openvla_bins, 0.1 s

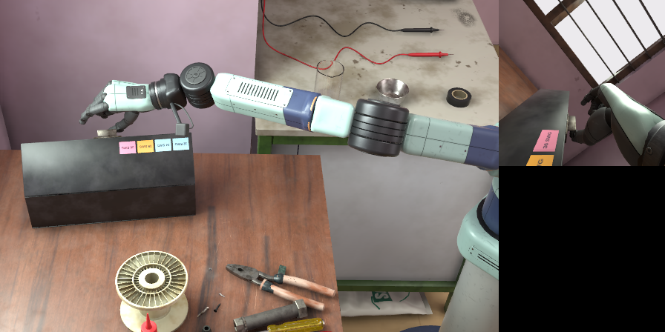R -321 -88 1564, -67 47 58, -73 -28 -62, 36, tips 14 12 124, 15 82 125, 6 44 74, -10 40 66, -21 39 59. Camera 1229, 4 -73 -69

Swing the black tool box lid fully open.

130 130 116 135 127 129 89 128 128 128 128 128 128 128 128 128 128 128 128 128 128 128
